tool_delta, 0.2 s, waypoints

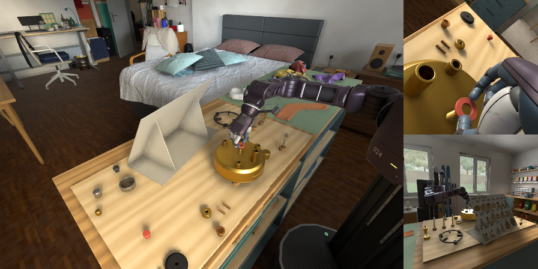R 135 445 561, -1 100 0, -70 0 -72, 12, tips 14 21 91, 15 55 93, 5 37 56, -8 35 50, -18 34 45. Base. Camera 573, -1 58 82, 100 1 0

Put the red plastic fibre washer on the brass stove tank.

R500500501500501500488t500503498i501496498m500500500r500500500l500500500 B500500500
